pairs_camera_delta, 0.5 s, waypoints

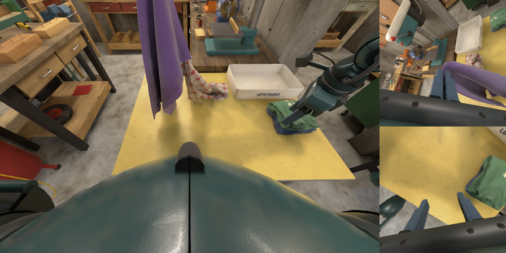R 314 -37 401, -7 46 89, 67 -64 38, 58. L -101 -348 223, 61 -26 75, 1 95 31, 3. Base. Head 0 54. Camera 1324, 0 -58 -81

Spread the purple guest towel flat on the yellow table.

R: position x=+0 y=+0 z=+0 | L: position x=+11 y=+0 z=-31 rotation rx=-1.8 ry=+1.8 rz=+0.5 grip=-2 | base forward=+0 left=+0 turn_left=+0.0 | head pan=+0.0 tilt=-0.1
